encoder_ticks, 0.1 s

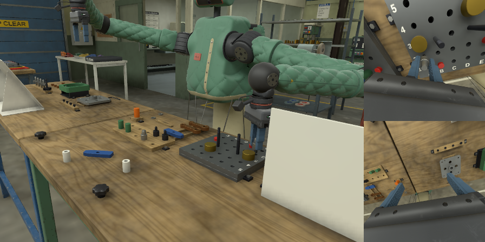R joints 107 48 -85 104 -75 104 -122, 737 -228 363, 0 0 -100, 0 -100 0, 110. L joints -28 77 30 116 80 -96 -8, 540 643 62, 0 0 -100, -46 -89 0, 23. Torso joints 663. Base. Camera 1212 1075 382, -61 -73 -31, -77 64 1
3260,2597,1080,3230,1194,3228,660,110,1733,2925,2386,3373,2959,958,1962,23,663,0,0,2048

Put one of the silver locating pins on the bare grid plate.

3260,2597,1080,3230,1194,3228,660,110,1732,2924,2382,3373,2956,962,1962,0,663,0,0,2048
